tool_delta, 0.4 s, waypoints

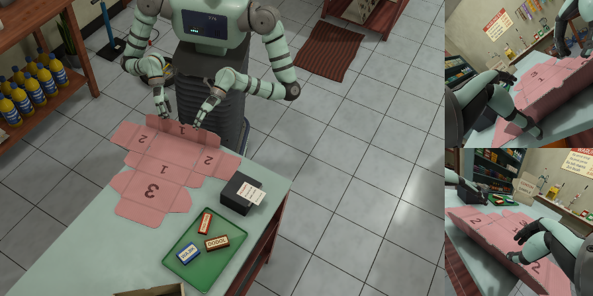R -198 1267 1107, 36 90 -24, -20 -17 -96, 26, tips 12 20 105, 18 59 105, 3 59 105. L -67 1273 1069, -32 90 -30, 33 41 85, 81, tips 13 19 98, 18 -96 100, 3 -96 102. Base. Camera 2180, 1 80 59, 100 -2 0

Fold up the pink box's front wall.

R500500500500500500501t500499500i500500501m500500500 L509497505496507499497t500491504i500518505m500519503 B500500500
